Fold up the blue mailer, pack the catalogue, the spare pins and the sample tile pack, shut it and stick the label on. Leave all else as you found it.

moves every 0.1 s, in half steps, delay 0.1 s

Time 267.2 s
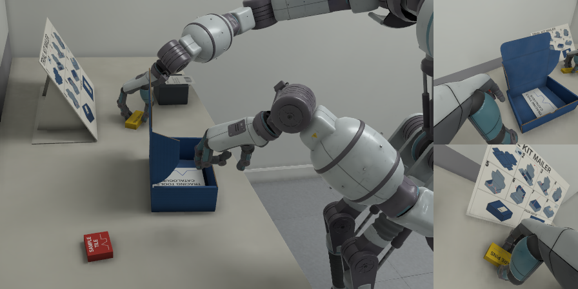C530 R451686604500600500402500522035t522529653i530585654m506585654e553609685 L519651483497594534599499512051t521491653i521393655m509446593e646650438

R500476500
R500452500
R501418498
R505398497500498500500e492456519
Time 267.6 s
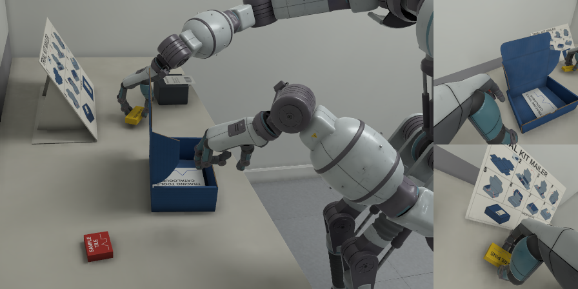C530 R451677604499600500402499522035t521529653i530585654m506585654e553606686 L519651483497594534599499512051t521491653i521393655m509446593e646650438

R524394489500486500500e499448531
R548410481501472498500
R576442469501456498500
R595470462501444498500
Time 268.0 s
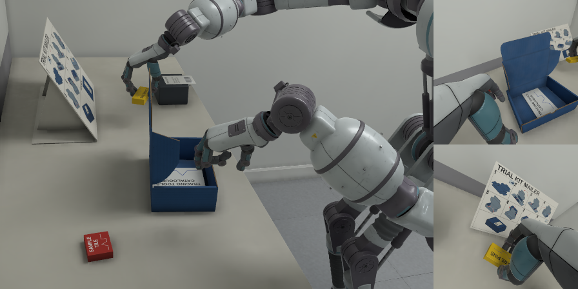C530 R459658600499600500400499504035t521529653i530585654m506585654e555597694 L519651483497594534599499512051t521491653i521393655m509446593e646650438

R607494457501438498500e534484552
R606498453499436498500e530482545
R598500446499436498500
R586498436499434496500
